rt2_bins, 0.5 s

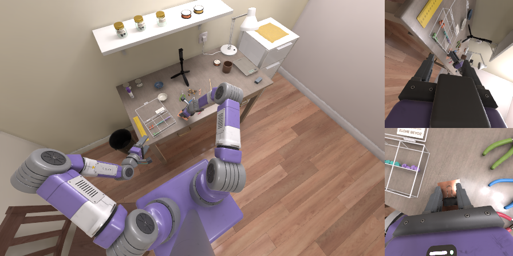R 562 -272 22, 50 28 -82, 49 -87 0, 35. L 427 45 138, 62 -63 -46, 32 -33 89, 70. Camera 23 -33 941, 38 -23 -90, -52 -85 0

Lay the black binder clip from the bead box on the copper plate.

0 124 126 145 128 128 128 66 128 128 128 128 128 128 65
